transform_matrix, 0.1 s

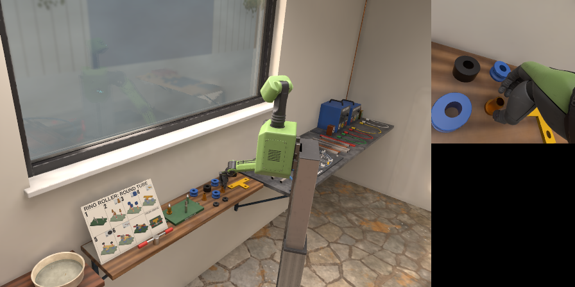R 373 -478 49, 0 0 -100, 53 -85 0, 36, tips 15 22 124, 23 73 125, 7 73 126, -10 40 66. Base. Camera 9 1526 1243, 19 -90 -40, -97 -23 5
matrix: 0.845 0.534 0.001 0.373 0.534 -0.845 -0.002 -0.478 0.000 0.002 -1.000 0.049; gripper: 0.036; thumb: 0.015 0.022 0.124; index: 0.023 0.073 0.125; middle: 0.007 0.073 0.126; ring: -0.010 0.040 0.066
base: 0.000 0.000 0.000

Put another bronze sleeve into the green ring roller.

matrix: 0.832 0.555 -0.002 0.373 0.555 -0.832 0.003 -0.478 0.000 -0.004 -1.000 0.038; thumb: 0.015 0.021 0.124; middle: 0.007 0.073 0.125
